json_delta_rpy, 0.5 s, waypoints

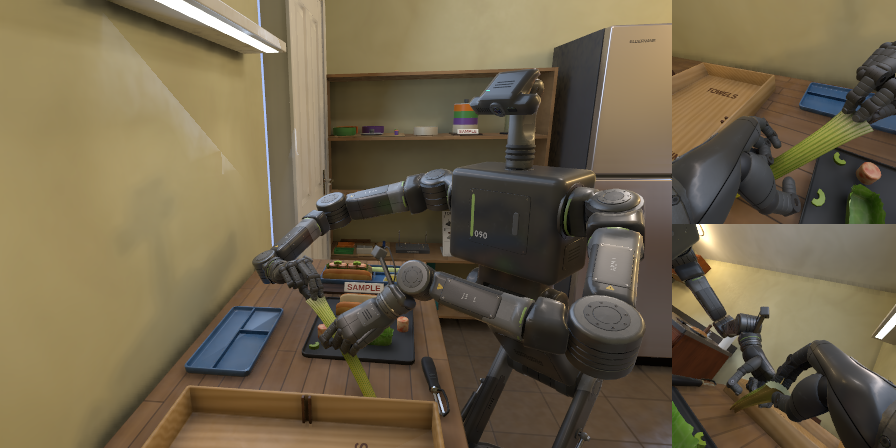R 479 -193 1002, 6 86 -50, 5 50 87, 7, tips 15 33 124, 24 55 125, 7 55 126, -10 43 56, -22 42 51. L 483 -94 933, -5 -55 -83, -100 7 2, 27, tips 16 -18 108, 16 -76 108, 6 -44 69, -10 -41 60, -22 -40 55. Base. Camera 967 535 1404, -58 -77 -26, -79 61 -2

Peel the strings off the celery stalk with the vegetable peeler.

{"right": {"position": {"x": 0.4, "y": -0.3, "z": -0.3}, "grip": 0.00, "thumb": {"thumb_x": 2.0, "thumb_y": 16.5, "thumb_z": -5.7}, "index": {"index_x": -1.7, "index_y": -7.2, "index_z": -2.7}, "middle": {"middle_x": -1.1, "middle_y": -8.9, "middle_z": -4.2}, "ring": {"ring_x": -0.4, "ring_y": 0.6, "ring_z": -0.3}, "little": {"little_x": 0.4, "little_y": 0.0, "little_z": 0.0}}, "left": {"position": {"x": 0.3, "y": 5.3, "z": 8.9}, "grip": 0.31, "thumb": {"thumb_x": 0.0, "thumb_y": 2.0, "thumb_z": -1.0}, "index": {"index_x": 0.0, "index_y": -1.5, "index_z": -0.1}, "middle": {"middle_x": 0.0, "middle_y": 0.3, "middle_z": 4.3}, "ring": {"ring_x": 0.1, "ring_y": 1.0, "ring_z": 5.1}, "little": {"little_x": 1.0, "little_y": 0.1, "little_z": 3.9}}, "base": {"forward": 0.1, "left": 0.0, "turn_left": 0.0}}
